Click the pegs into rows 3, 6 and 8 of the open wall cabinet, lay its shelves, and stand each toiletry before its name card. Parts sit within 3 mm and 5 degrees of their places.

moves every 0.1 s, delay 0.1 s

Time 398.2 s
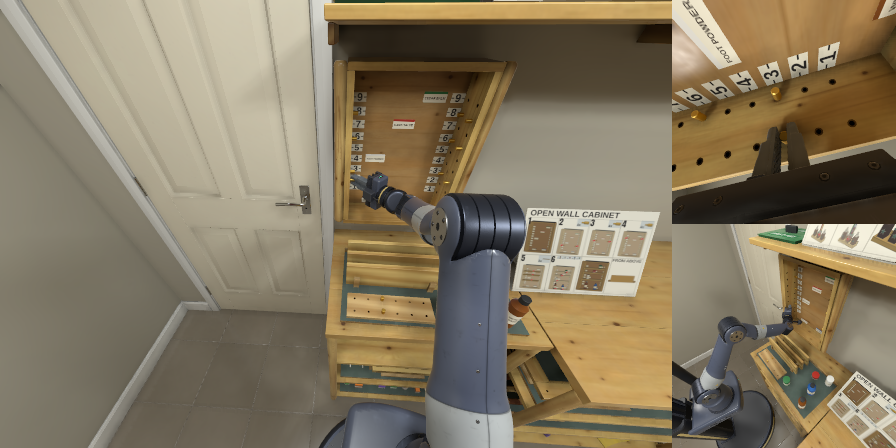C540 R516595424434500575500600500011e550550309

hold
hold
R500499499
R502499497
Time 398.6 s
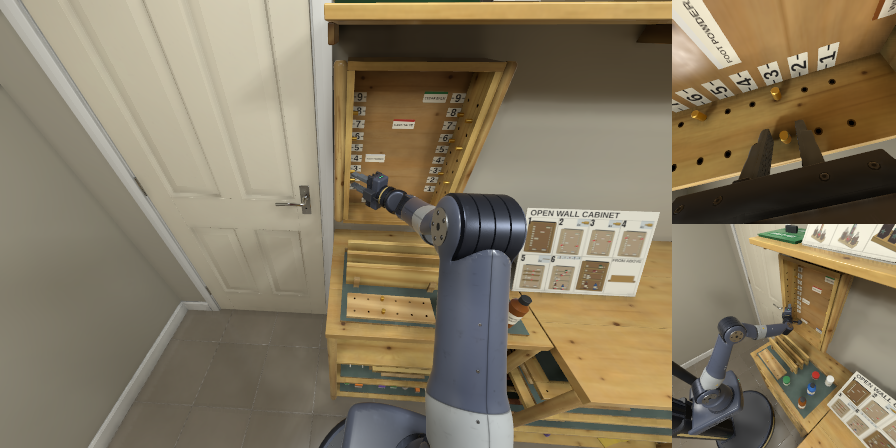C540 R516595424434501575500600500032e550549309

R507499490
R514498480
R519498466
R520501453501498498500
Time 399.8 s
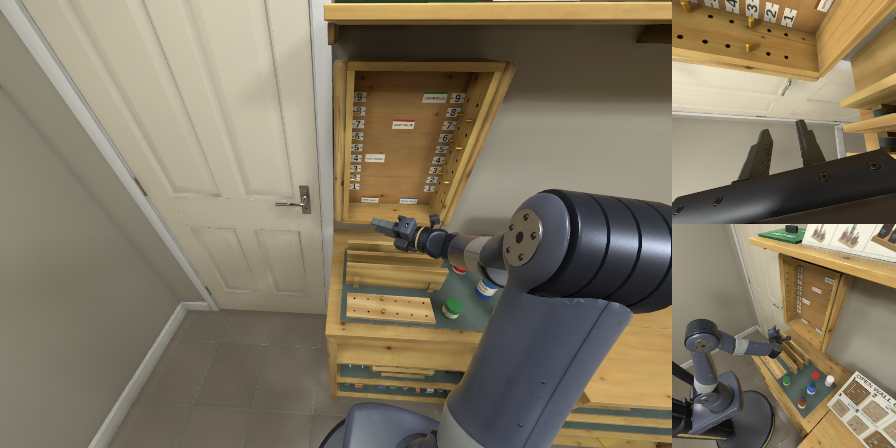C540 R531610373426527561550583525032e557533281

R512527460509489472500
R512527460509488472500
R512527460509488472500
R513528460509488472500
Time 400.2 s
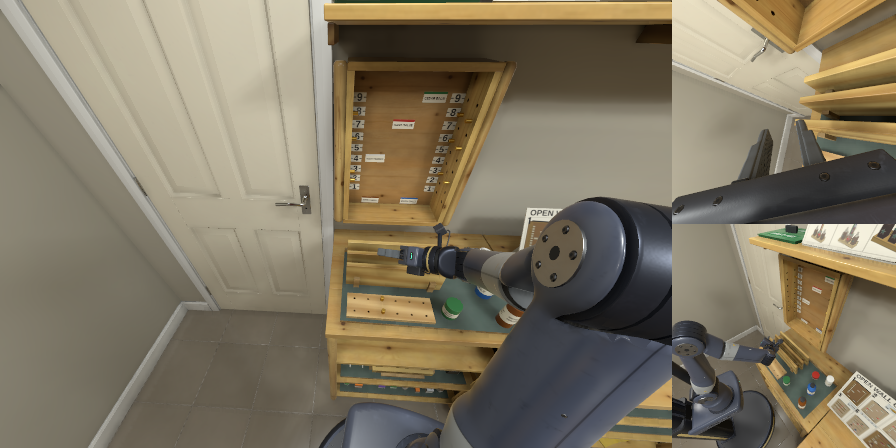C540 R536623356432549554573551545032e556529271

R513531461509489472500
R512537464509489473500
R510544470507490477500
R507546479505493483500
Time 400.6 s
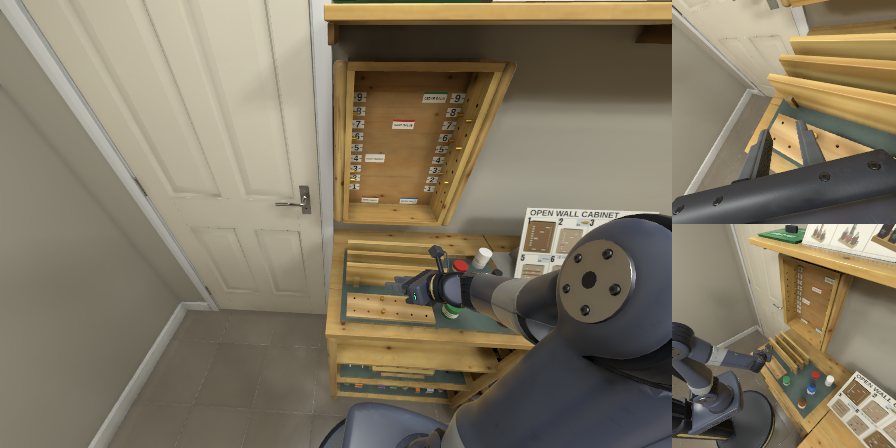C540 R541637340446566553577513563032e555528268

R503542489503496490500
R500534495501498495500
R500523499
R500513500
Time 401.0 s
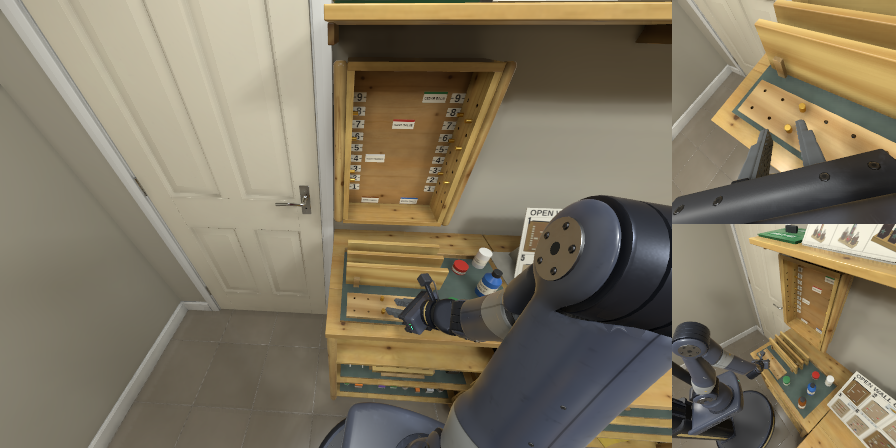C540 R542654335453571553574500567032e560533281

R500505500
hold
hold
hold
hold
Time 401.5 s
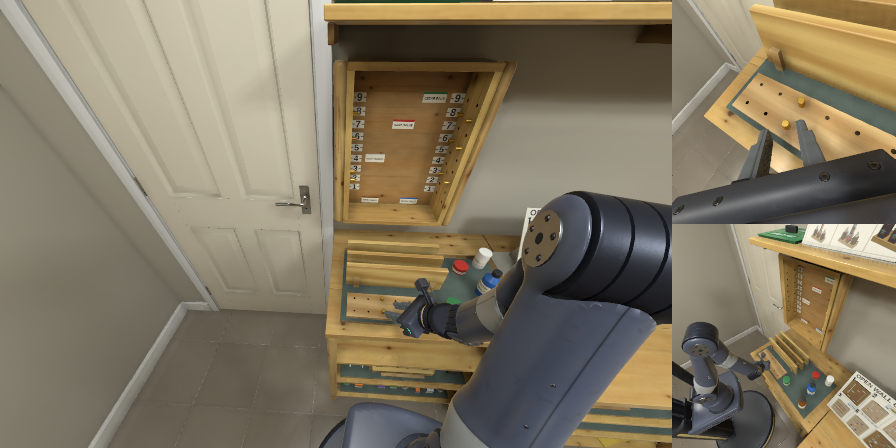C540 R542656336453571552574500567032e561534283

R500499500
R499499501
hold
R500500500
hold
R501500500500500500488
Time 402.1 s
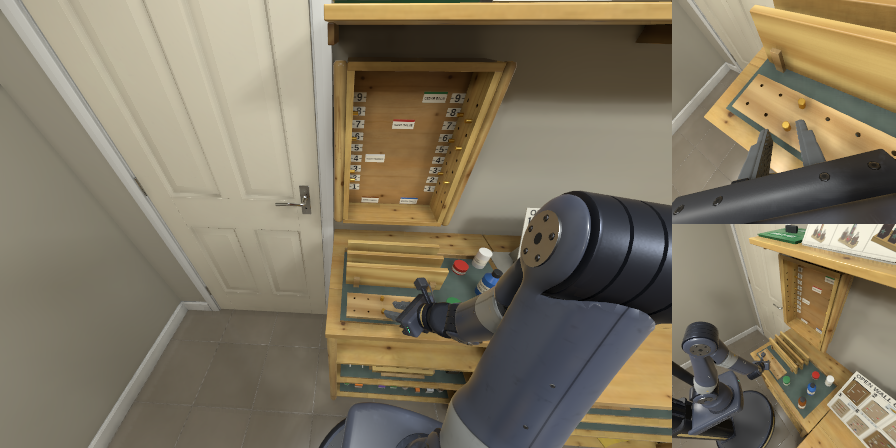C540 R542656336453571552574500567032e561534283

R499503501
R496508504
R492515508
R490520510
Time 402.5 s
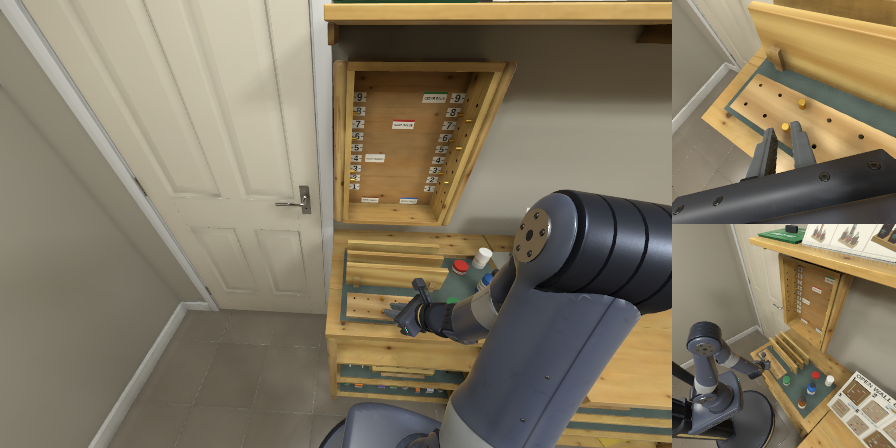C540 R540660338453571552574500567020e561536288

R491519509
R494513506500500500481
R497506503
hold
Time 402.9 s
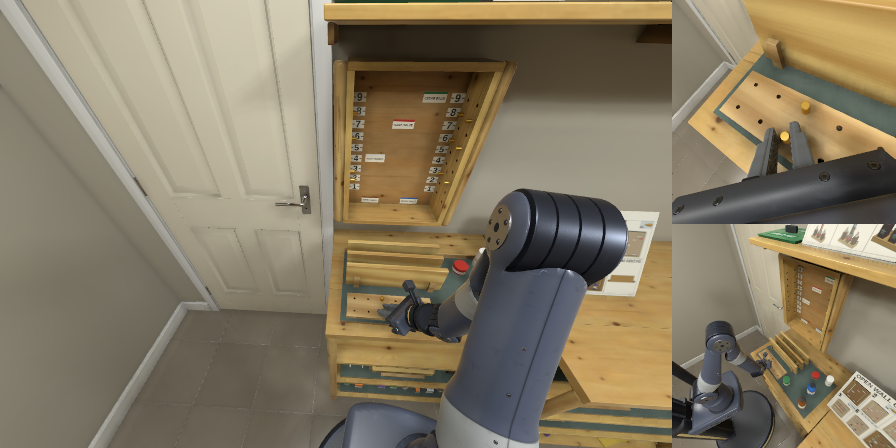C540 R537666341453571552574500567012e561541296

hold
hold
R501493499
R501485500
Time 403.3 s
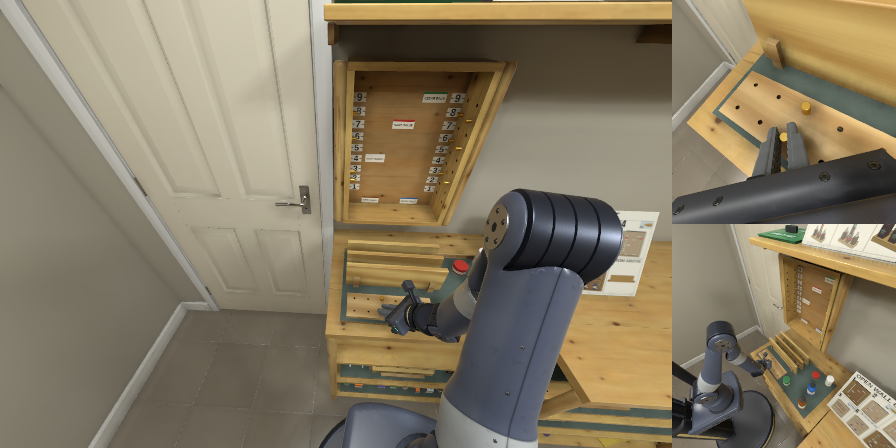C540 R537665341453571552574500567011e560540295

R500473501500501503500
R499463502498503507500
R498456505496505512500
R497453510494506517500
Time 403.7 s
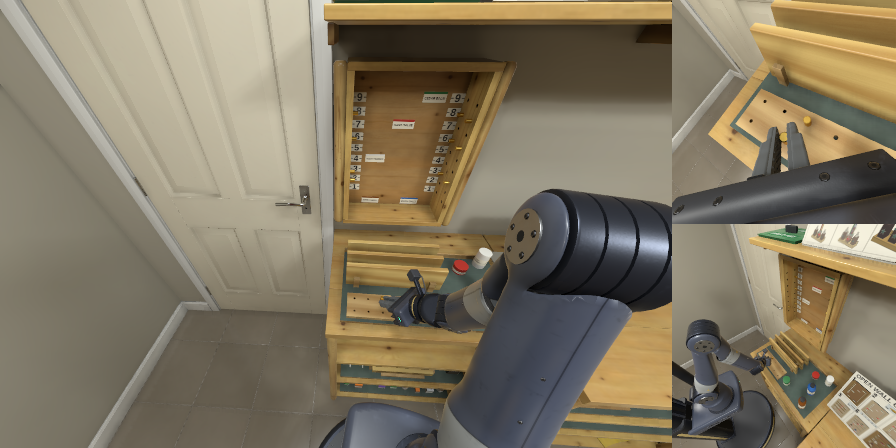C540 R537650343448568552577510563011e557532281

R496449516493508521500
R493446523492510524500
R491445528491511526500
R490444533491511527500
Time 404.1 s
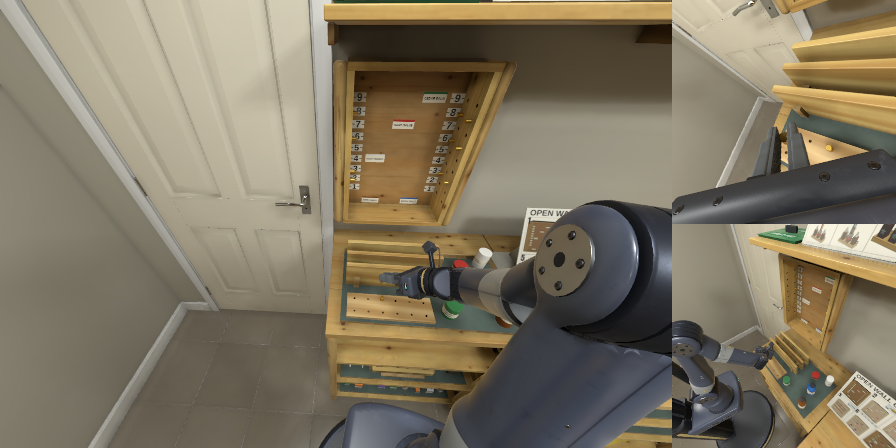C540 R534627352435554553576543549011e555529272

R489443536491511528500
R488444539491511528500
R488445540491511528500
R489445540491511528500
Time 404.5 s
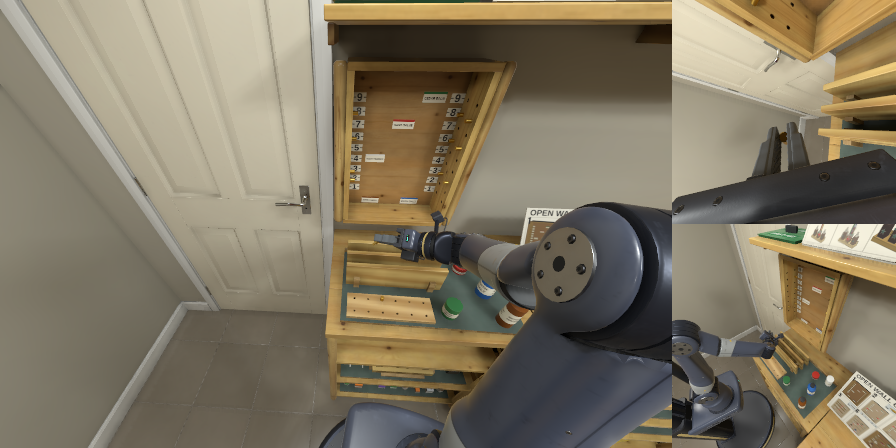C540 R529603369426534558557576529011e554529273

R490445540491512528500
R490445540491512527500
R491447540492511527500
R492449541492511526500
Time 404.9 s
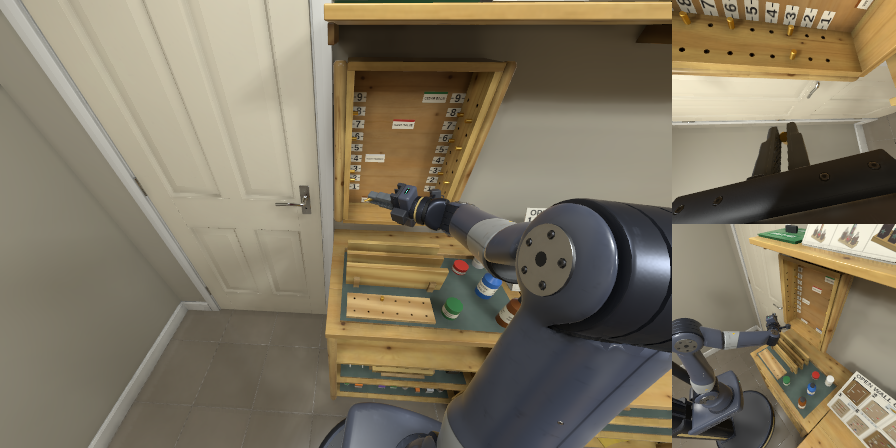C540 R524580386427512567525596510011e552530276

R493458543493510522500
R492468545495507516500
R493481545497505510500
R495492541499503505500
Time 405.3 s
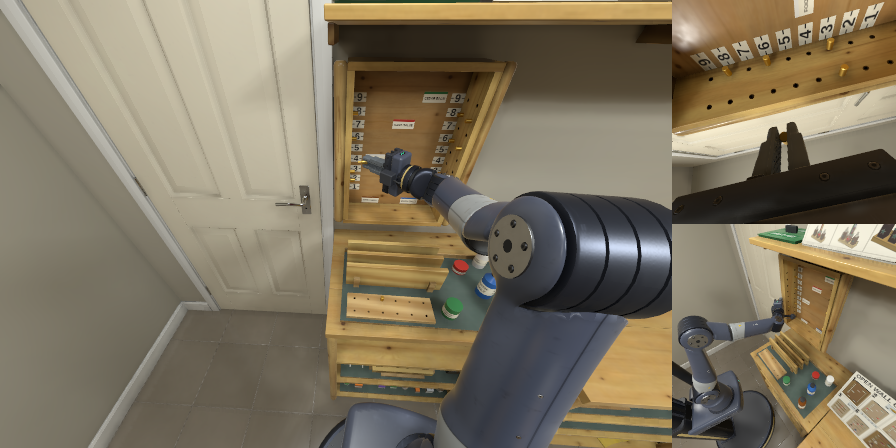C540 R521566406432501574502600500011e551533285

R497498529
R499500518
R500500507
R500500502
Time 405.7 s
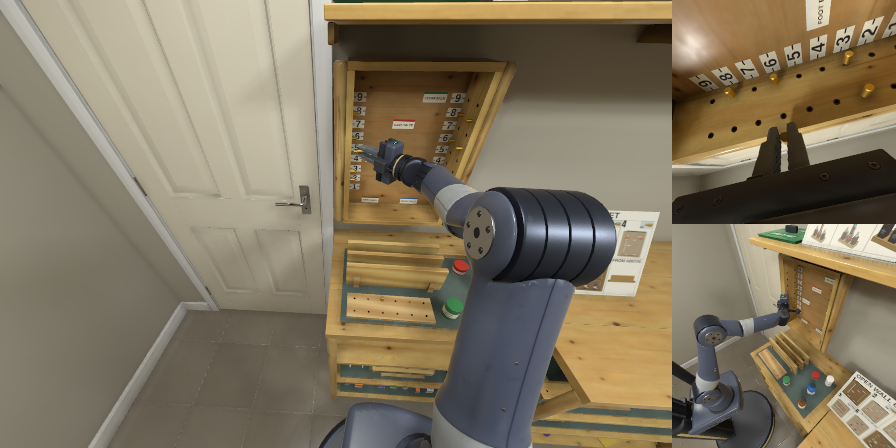C540 R520565415433500574500600500011e551537292

hold
hold
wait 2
R502499498
hold
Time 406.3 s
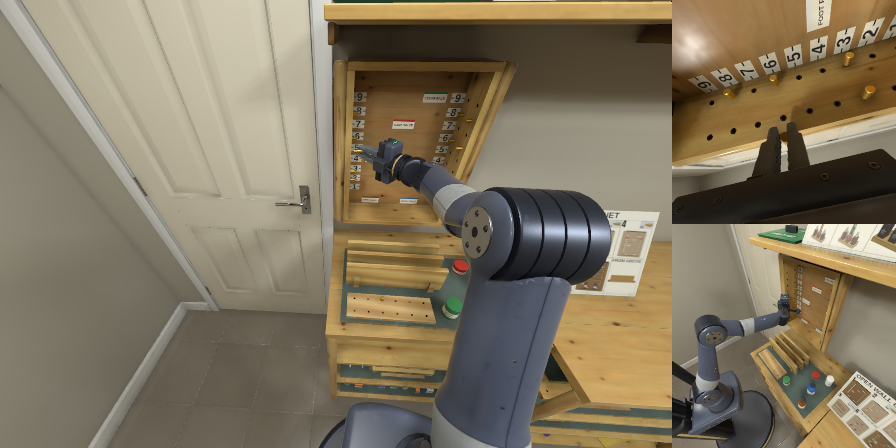C540 R519565415433500574500600500011e551537292

R501499498
hold
hold
R501499507
R501498515
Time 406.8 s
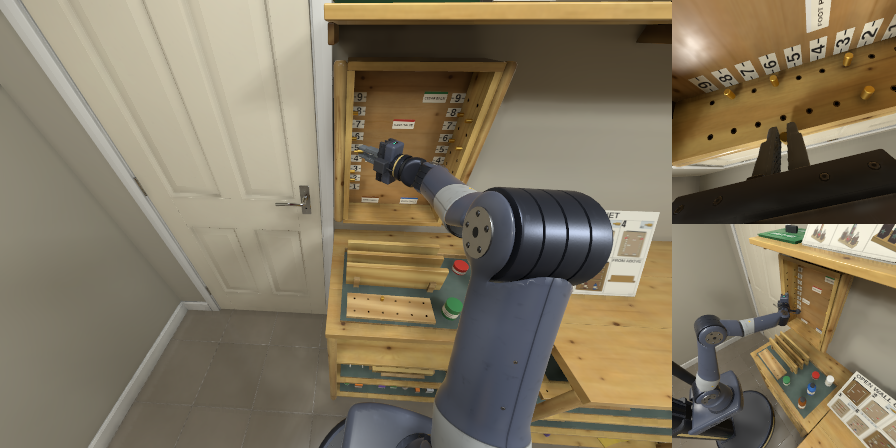C540 R520565416433500574500600500011e551538293

R501500518
R500499517
R498498512
R496498506
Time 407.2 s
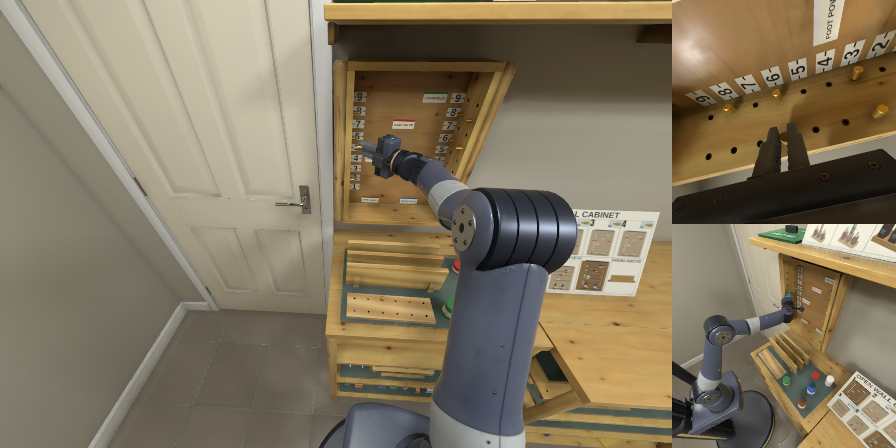C540 R519565424433500574500600500011e551542299

R493498501
R490499499
R488499499
R487499499
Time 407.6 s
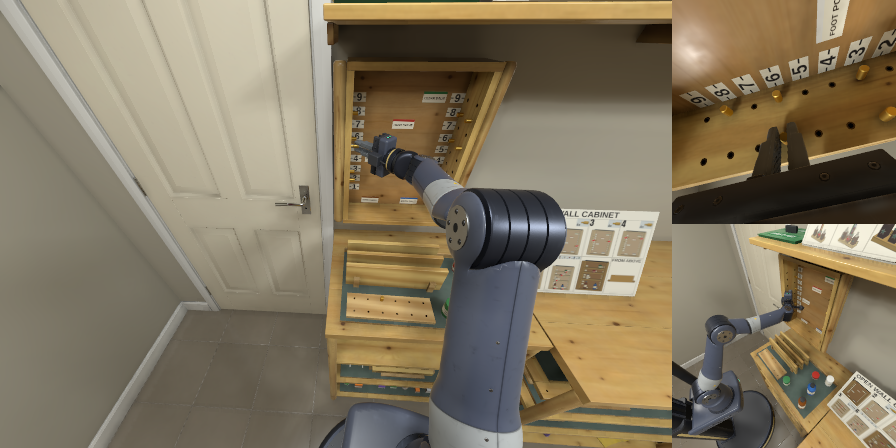C540 R516565425434500575500600500011e549542299

R488499499
R491499499
R497499498
R500499498
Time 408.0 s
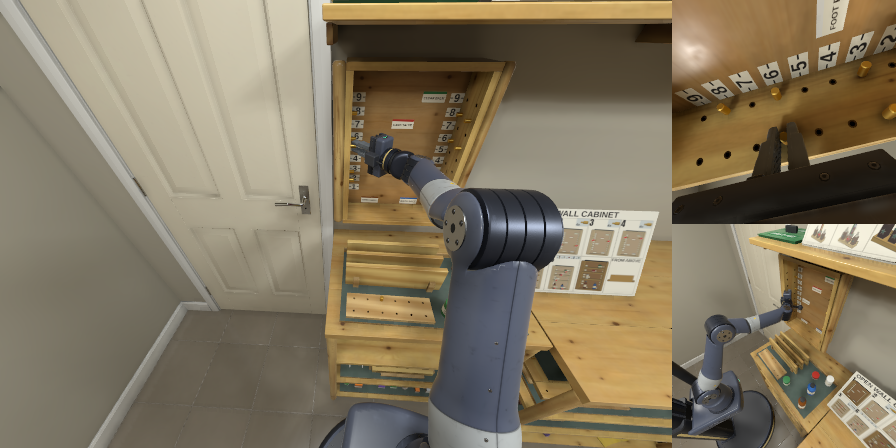C540 R515565425434500575500600500011e549542299

R501499498
R500499498
hold
hold
R500499498500499500521
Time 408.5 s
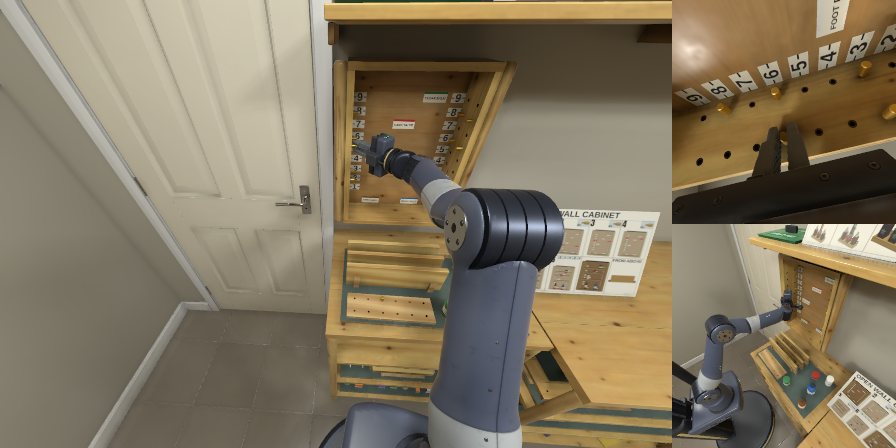C540 R516565425433500575500600500011e549542299

hold
R500499498500500500500
hold
hold
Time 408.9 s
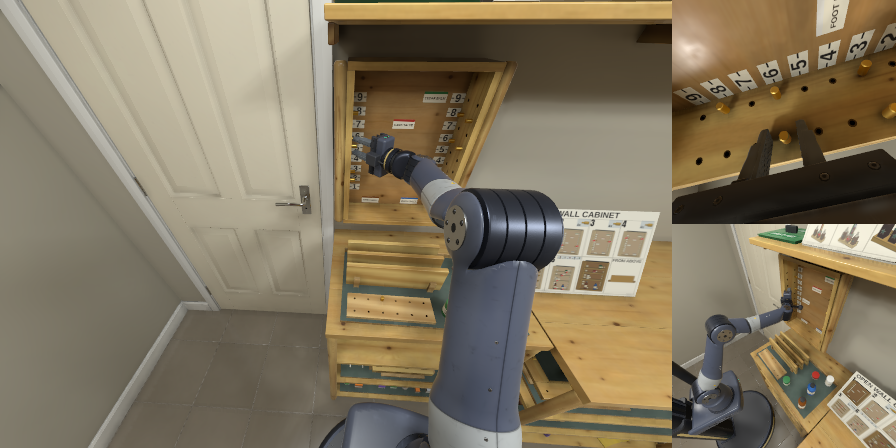C540 R515565424433500574500600500032e550542299

hold
R505499495
R510499489
R516499476
R521499461
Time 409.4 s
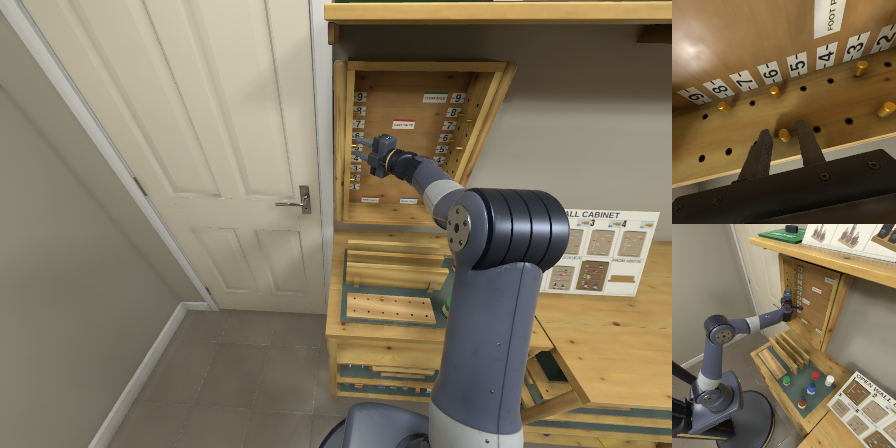C540 R518565421433500574500600500032e551539295

R521504448501499496500
R515515441502497490500
R511528441504494482500
R511539446506492476500
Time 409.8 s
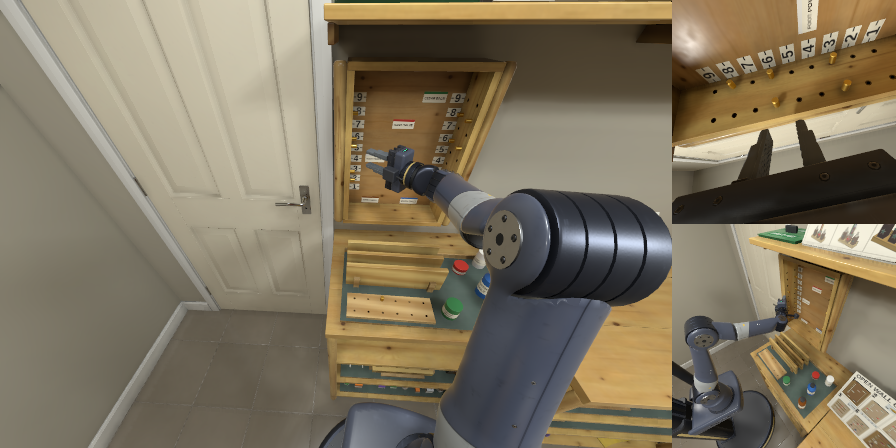C540 R526570399432505573510599503032e552531279

R511547452507491472500
R511549457507490470500
R511550461507489469500
R512549464507490469500
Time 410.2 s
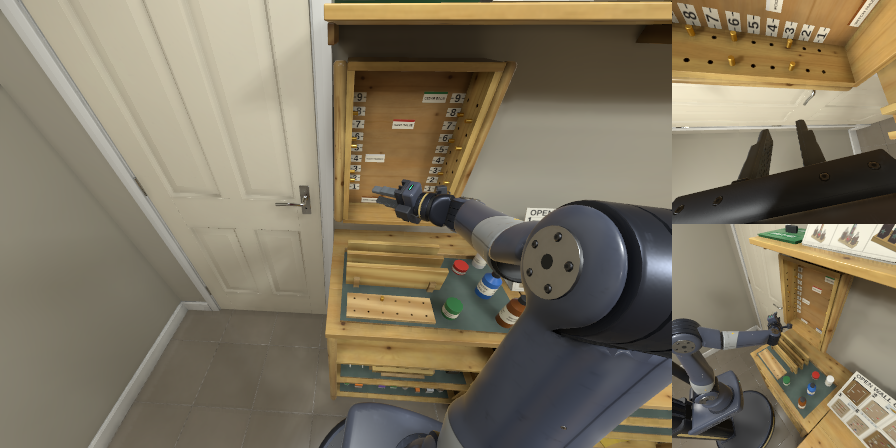C540 R530590379429527565548586517032e553529271

R512549464507490469500
R513549463507490469500
R514549464507490470500
R514548465507491470500
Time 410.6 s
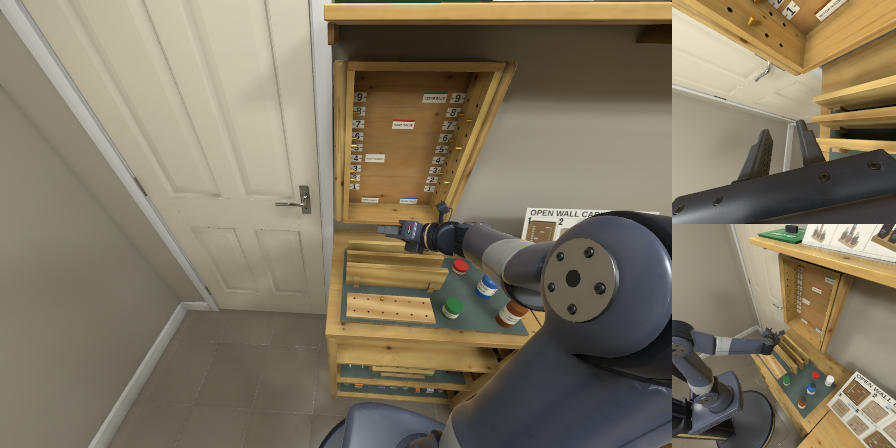C540 R536611364438550560577554534032e552527266

R513549466507491471500
R512551469507491473500
R511552475506493477500
R507550482504495483500
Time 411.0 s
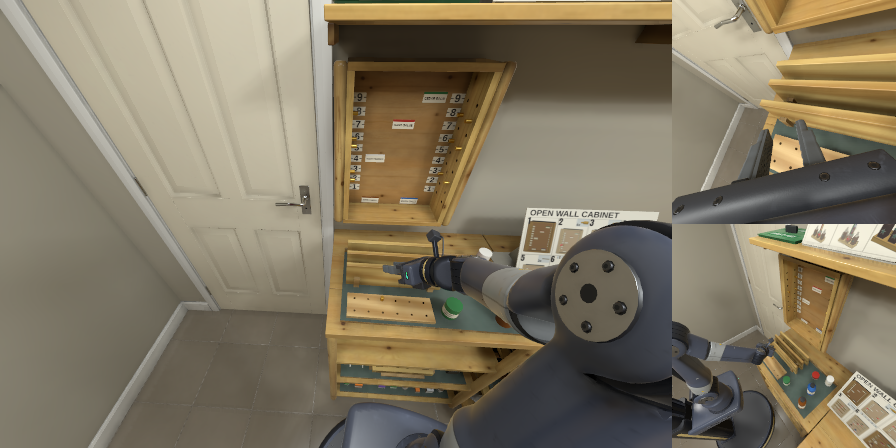C540 R541633350455566560586515549032e552528267

R504546490502497489500
R501542495501498493500
R500532498
R500521500
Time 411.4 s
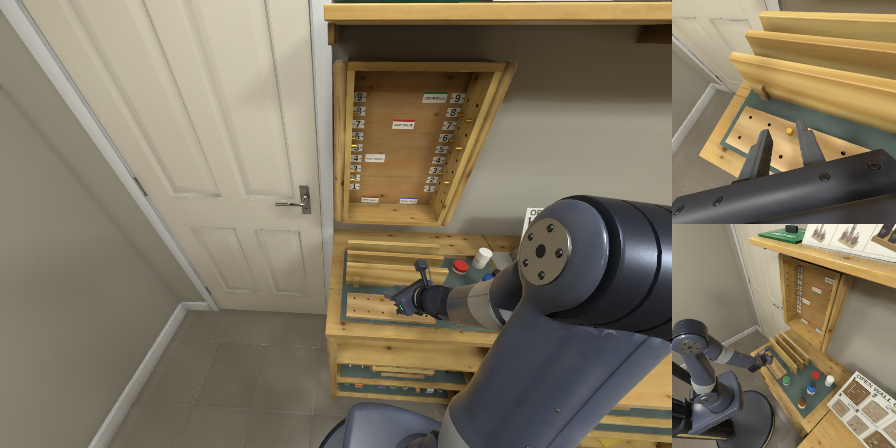C540 R542652346462570560585500553032e556533282

R500510500
R500503500
hold
hold
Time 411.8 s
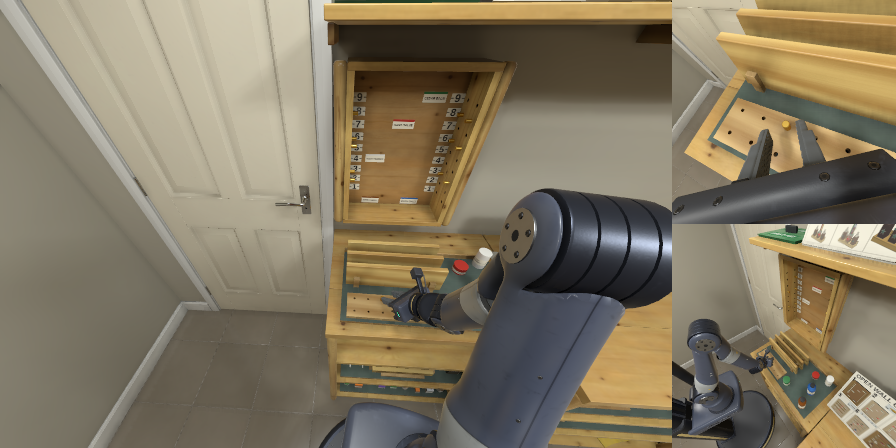C540 R542656346463570560585500553032e557535286

hold
hold
R500499500
hold
R500499500
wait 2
R498505502500500500488
R496510506
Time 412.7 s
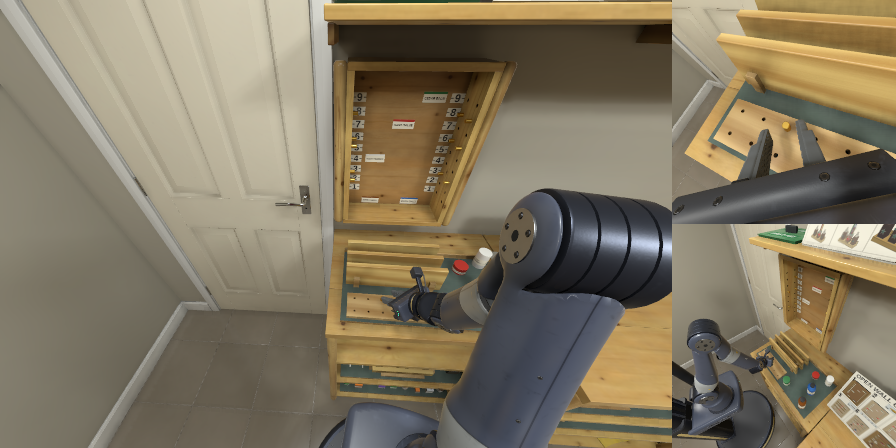C540 R542657347463570560585500553028e557535287

R494517510
R493520511
R494517509
R495512506500500500481
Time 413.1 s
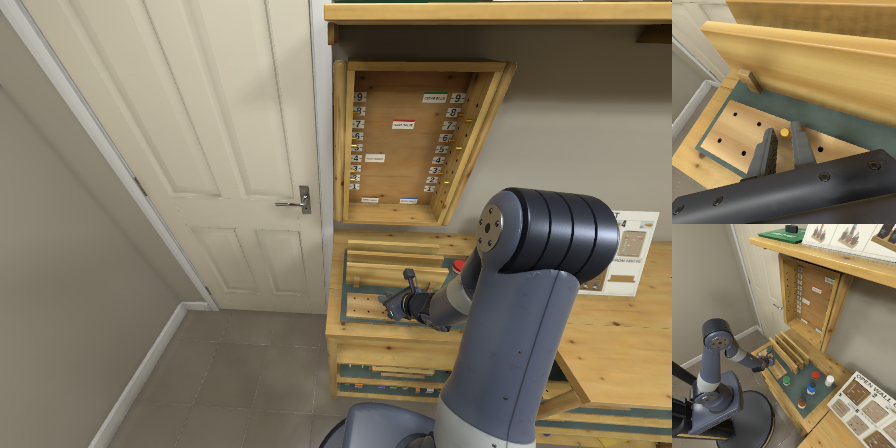C540 R539665351463571560585500553020e557541297

R498506503
hold
hold
R500499500
R500492500
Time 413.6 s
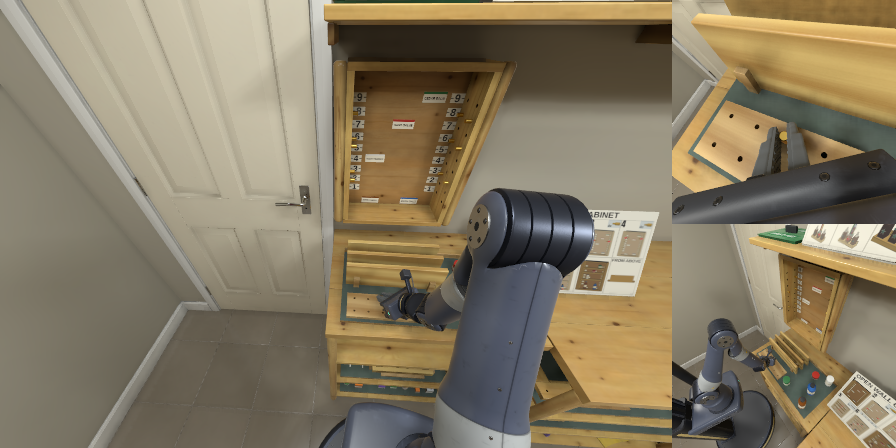C540 R539666352463571560585500553011e557542299

R500482500
R500471500500501503500
R500463502498502507500
R499459505497503512500
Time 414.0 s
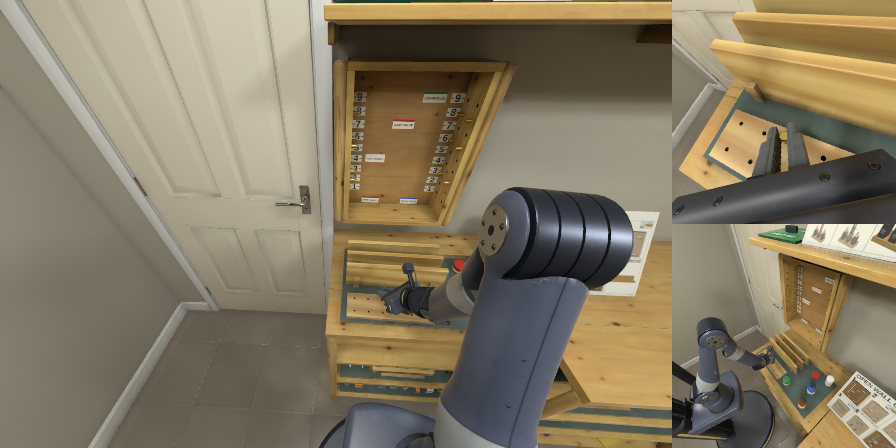C540 R538655353460569560586505551011e555535288

R498458507496505515500
R496452511496506518500
R494447514495506520500
R492443518494507523500
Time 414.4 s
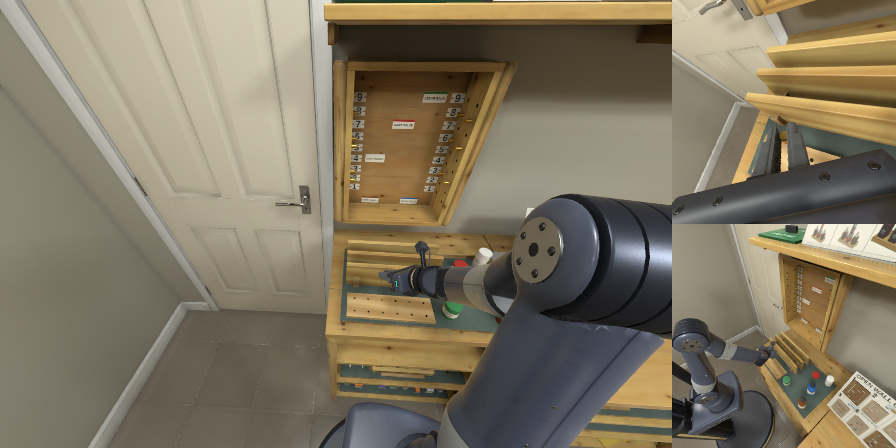C540 R536634358448561559585530543011e554530275

R491441522494507524500
R490439525494507524500
R489438526494508525500
R489439527494508525500
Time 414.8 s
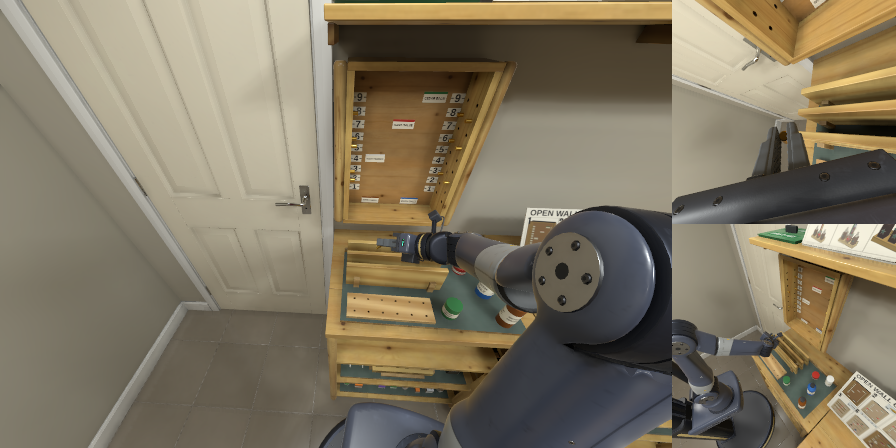C540 R532608368435546560572562530011e552528269

R489438528495508525500
R490439527495508525500
R490439527494508525500
R491439527494507525500
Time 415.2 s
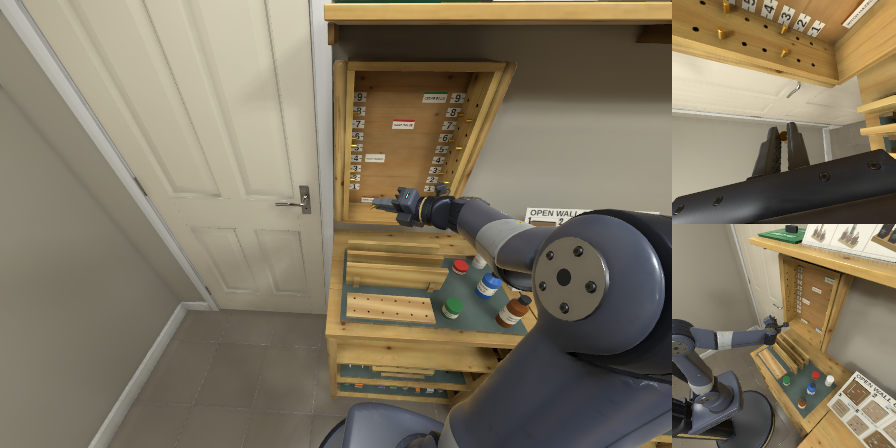C540 R527581381429527565547587515011e551528269

R491439527495507524500
R492439528495508524500
R492441529495508524500
R492453534496506519500
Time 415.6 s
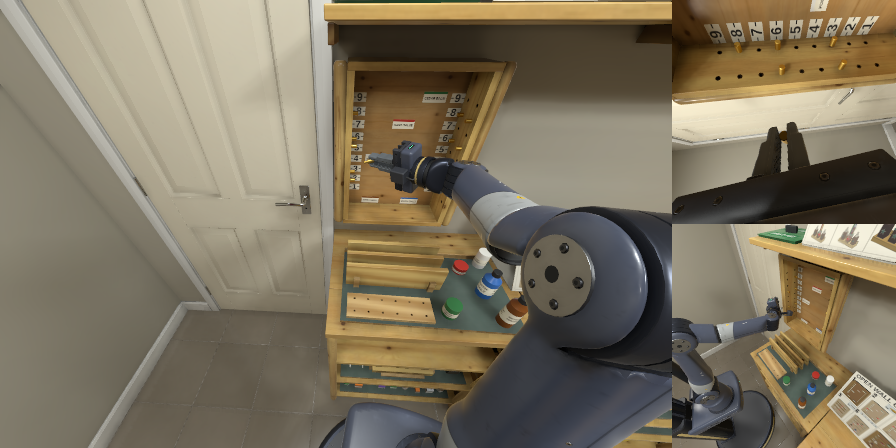C540 R523555393430507571514599504011e550529271

R492464540497505514500
R494480541498503509500
R495491538
R497498528500501501500
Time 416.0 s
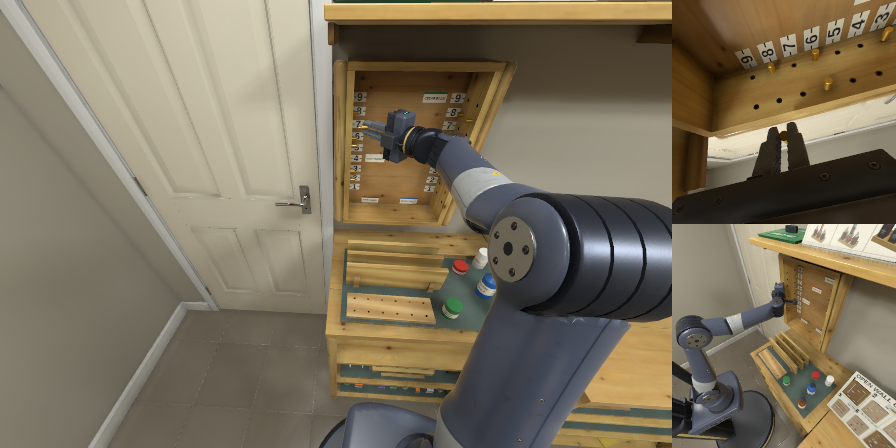C540 R520545411432500574500600500011e550533284

R499500515
R500500505
hold
hold
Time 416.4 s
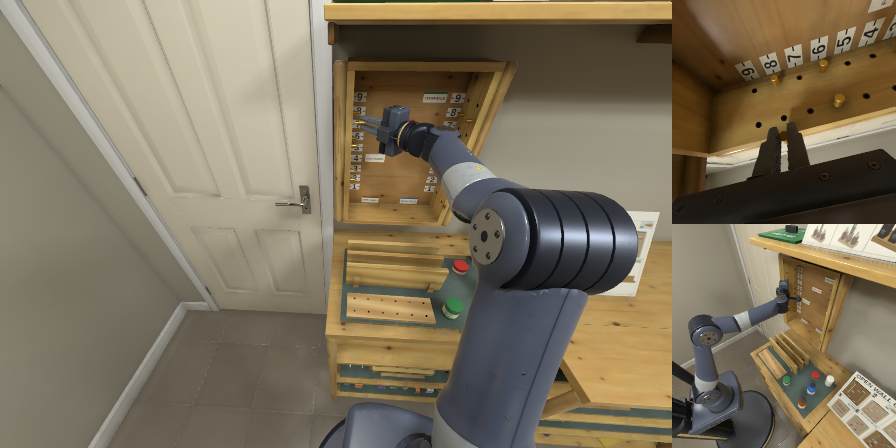C540 R519545415433500574500600500011e550535288

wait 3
R501499498
hold
R501499498
hold
hold
R501499506500501500500
R501499514500502500500
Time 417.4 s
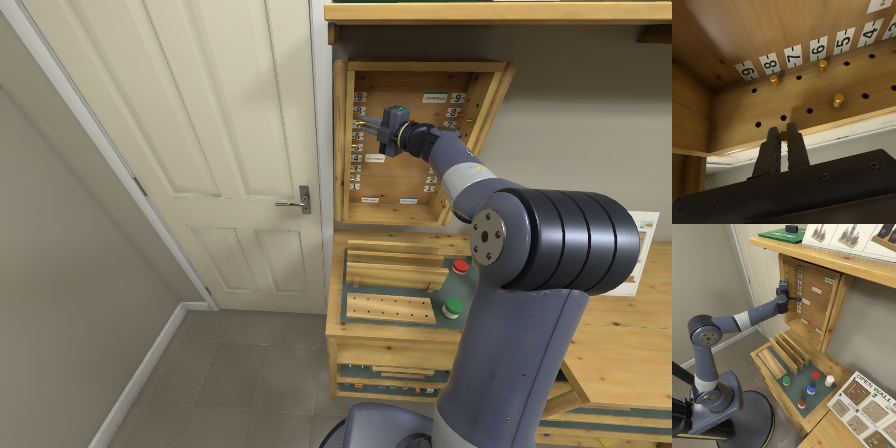C540 R520545416433500575500600500011e550535289

R501499518
R501499517
R499499511
R496498505
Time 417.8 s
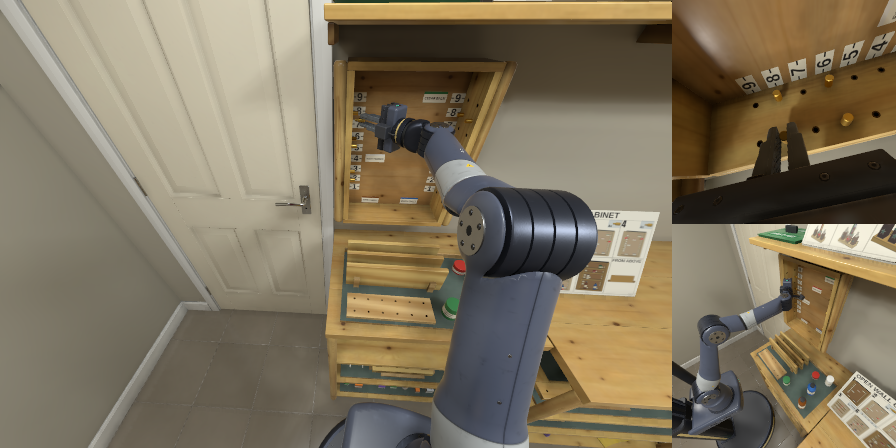C540 R519545423434501575500600500011e550539295

R492498501
R489499500
R487499499
R487499499
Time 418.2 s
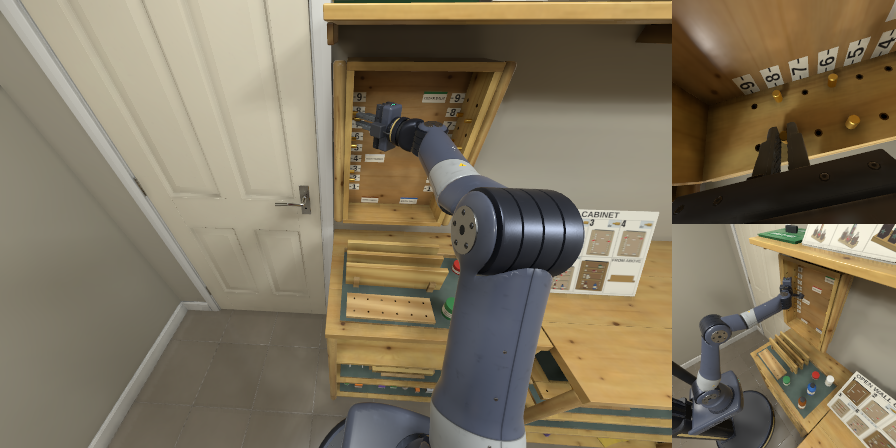C540 R516545424435500576500600500011e549539296

R488499499
R491499499
R497499498
R500499498
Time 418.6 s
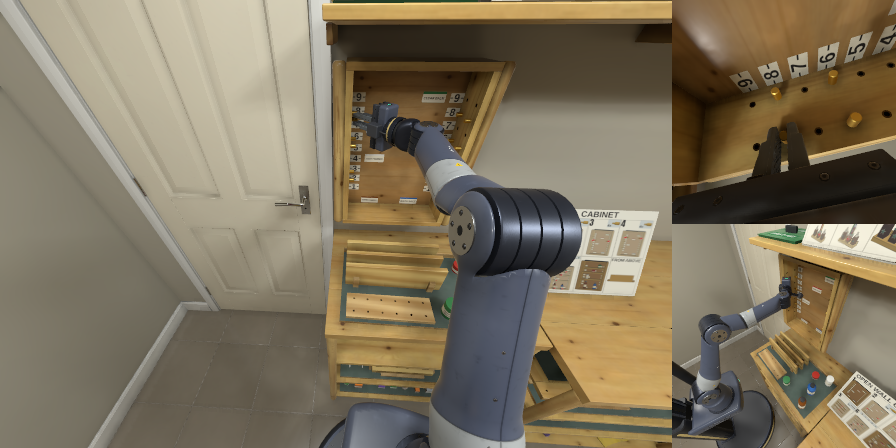C540 R515545424435500576500600500011e548539295

R500499498
R500499498
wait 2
R499499498500500500521
hold
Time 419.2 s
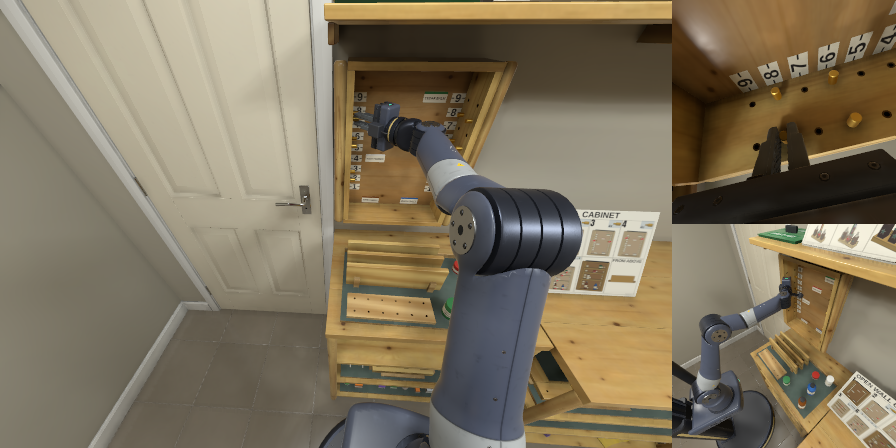C540 R516545424435500576500600500011e549539295

hold
hold
hold
hold
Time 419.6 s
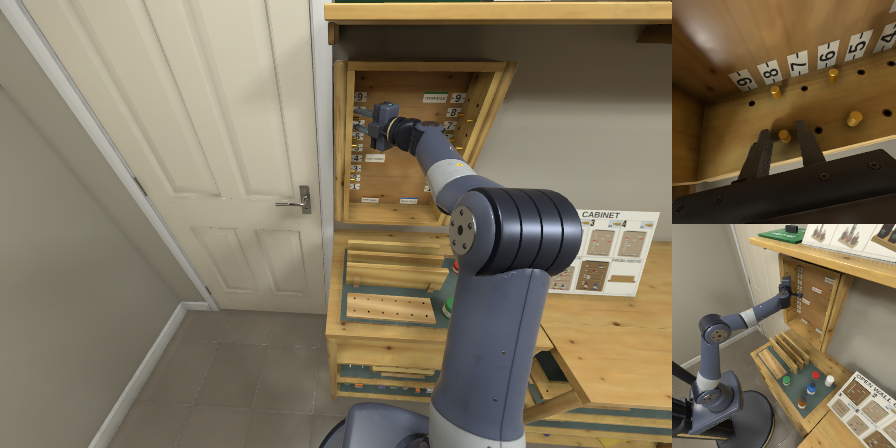C540 R515545424435500576500600500032e549539295

R504499495
R509499489
R516499478
R521499464
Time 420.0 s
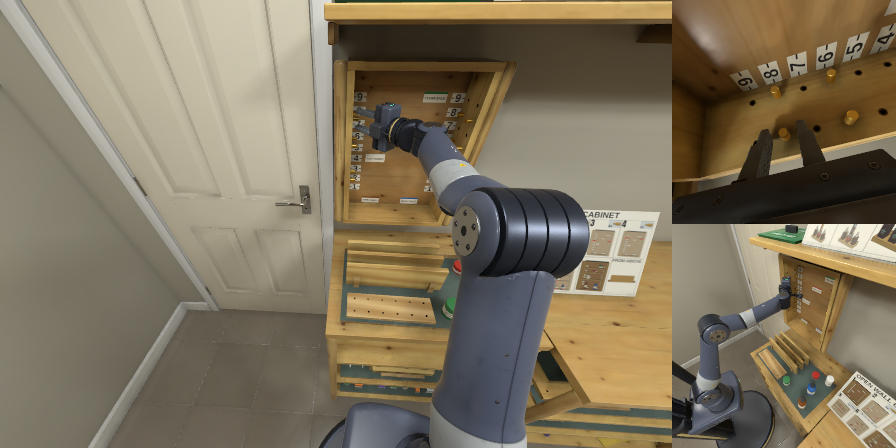C540 R518545421435500576500600500032e550537291

R522505453497500500500
R518517447491501499500
R516533450483503498500
R516547458475504497500
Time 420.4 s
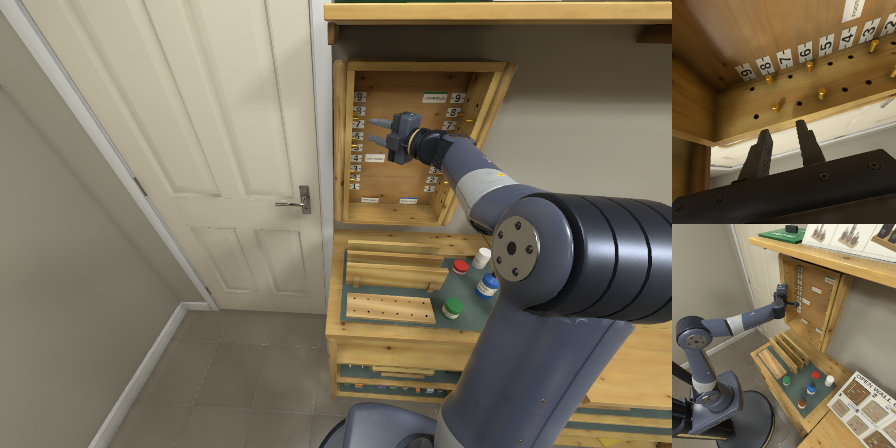C540 R526550402436507576501600491032e550529273

R517556469470505497504
R517559476469505496500
R517559479469505496500
R517557479469505496500
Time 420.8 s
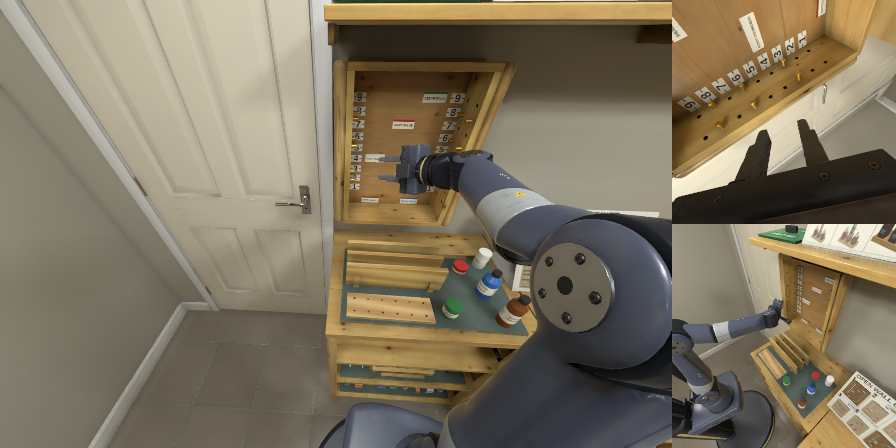C540 R533574389442542570503587450036e551528268

R517557479469505496500
R516555479470505496500
R516556478469505496500
R516555478469505497500
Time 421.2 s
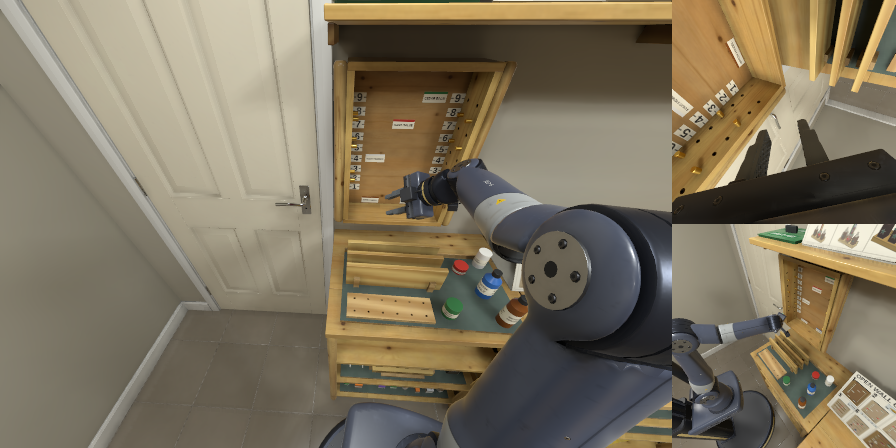C540 R540599379450573547502555417036e552530275

R516555478470505497500
R516556477470505496500
R514553480474504497500
R509547486482503498500
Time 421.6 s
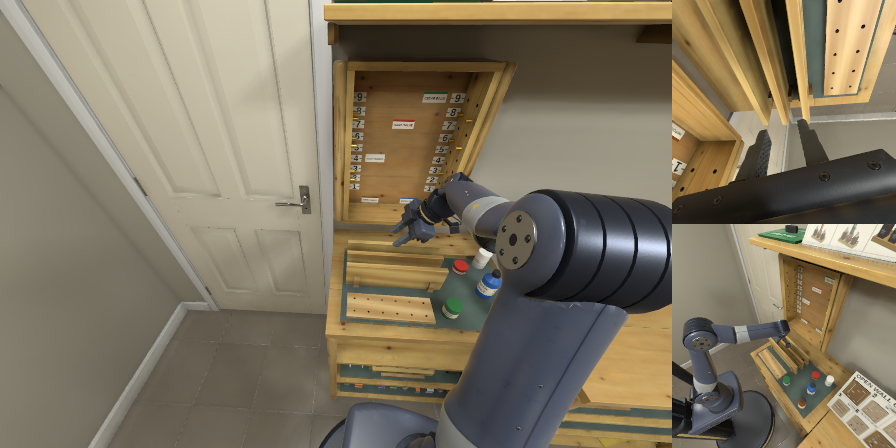C540 R547624370456589513497513401036e556536289

R505536491490501499500
R501522495
R501511498
hold
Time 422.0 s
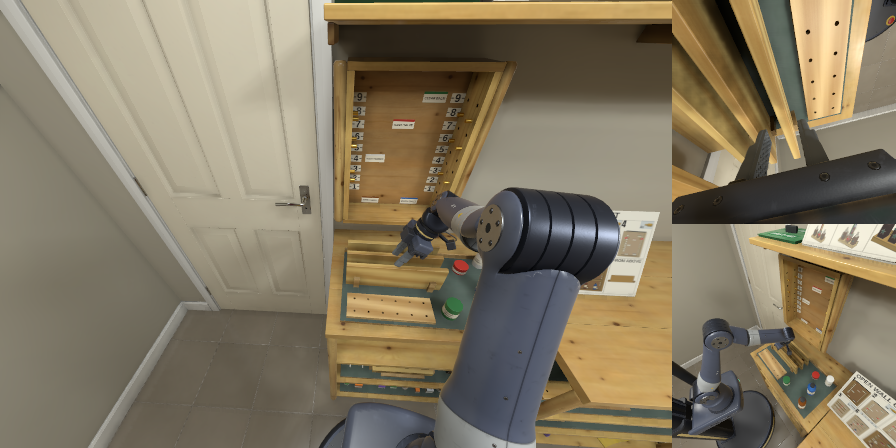C540 R549637367457590502495500400036e557540295

hold
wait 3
R499499500
hold
hold
